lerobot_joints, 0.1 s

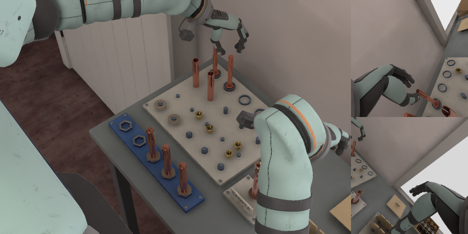R joints 31 13 -18 121 62 -142 86, 449 -130 269, 0 0 -100, 100 0 0, 81, tips 13 -10 103, 18 89 104, 3 90 105. L joints 45 41 -41 62 83 -46 0, 614 257 129, 8 -11 -99, -90 42 -12, 24, tips 13 -21 104, 20 -58 105, 5 -57 105. Torso joints 377. Base. Camera 2 -404 998, 35 52 -78, 80 -61 -4
{"right_j1.pos": 30.7, "right_j2.pos": 12.7, "right_j3.pos": -18.0, "right_j4.pos": 120.9, "right_j5.pos": 61.8, "right_j6.pos": -142.1, "right_j7.pos": 85.6, "right_grip.pos": 100, "right_thumb_x.pos": 12.6, "right_thumb_y.pos": -10.3, "right_thumb_z.pos": 103.3, "right_index_x.pos": 17.8, "right_index_y.pos": 89.0, "right_index_z.pos": 104.3, "right_middle_x.pos": 3.4, "right_middle_y.pos": 89.6, "right_middle_z.pos": 105.3, "left_j1.pos": 44.7, "left_j2.pos": 41.4, "left_j3.pos": -40.8, "left_j4.pos": 61.8, "left_j5.pos": 83.0, "left_j6.pos": -46.5, "left_j7.pos": 0.2, "left_grip.pos": 29, "left_thumb_x.pos": 12.6, "left_thumb_y.pos": -21.4, "left_thumb_z.pos": 104.2, "left_index_x.pos": 19.9, "left_index_y.pos": -58.0, "left_index_z.pos": 105.1, "left_middle_x.pos": 5.3, "left_middle_y.pos": -57.4, "left_middle_z.pos": 104.9, "t1.pos": 376.9, "forward.pos": 0.0, "left.pos": 0.0, "turn_left.pos": 0.0}

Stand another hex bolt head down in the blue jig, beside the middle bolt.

{"right_j1.pos": 30.7, "right_j2.pos": 12.7, "right_j3.pos": -18.0, "right_j4.pos": 120.9, "right_j5.pos": 61.8, "right_j6.pos": -142.1, "right_j7.pos": 85.6, "right_grip.pos": 100, "right_thumb_x.pos": 12.6, "right_thumb_y.pos": -10.3, "right_thumb_z.pos": 103.3, "right_index_x.pos": 17.8, "right_index_y.pos": 89.0, "right_index_z.pos": 104.3, "right_middle_x.pos": 3.4, "right_middle_y.pos": 89.6, "right_middle_z.pos": 105.3, "left_j1.pos": 44.5, "left_j2.pos": 40.8, "left_j3.pos": -40.9, "left_j4.pos": 61.1, "left_j5.pos": 82.8, "left_j6.pos": -45.9, "left_j7.pos": -0.5, "left_grip.pos": 30, "left_thumb_x.pos": 12.8, "left_thumb_y.pos": -21.5, "left_thumb_z.pos": 104.3, "left_index_x.pos": 19.9, "left_index_y.pos": -58.0, "left_index_z.pos": 105.2, "left_middle_x.pos": 5.3, "left_middle_y.pos": -57.4, "left_middle_z.pos": 104.9, "t1.pos": 376.9, "forward.pos": 0.0, "left.pos": 0.0, "turn_left.pos": 0.0}
